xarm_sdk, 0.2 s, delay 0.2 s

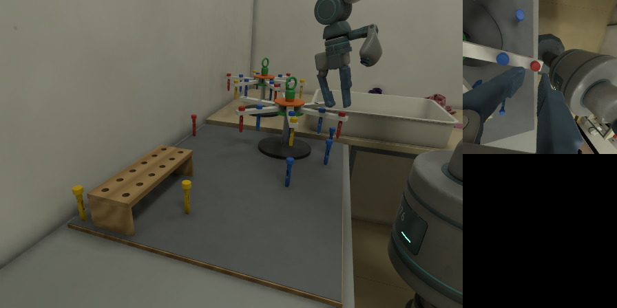R 313 -217 207, -26 12 -96, -87 40 29, 28. Base. Camera 485 648 409, 15 -90 -41, -98 -18 3
arm.set_servo_cartesian([313.1, -216.6, 206.9, 163.2, -0.3, -114.7])
arm.set_gripper_position(265)
base.move(0.0, 0.0, 0.0)

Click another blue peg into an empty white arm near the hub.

arm.set_servo_cartesian([324.6, -205.1, 196.9, 165.1, -0.1, -113.7])
base.move(0.0, -0.1, 0.0)
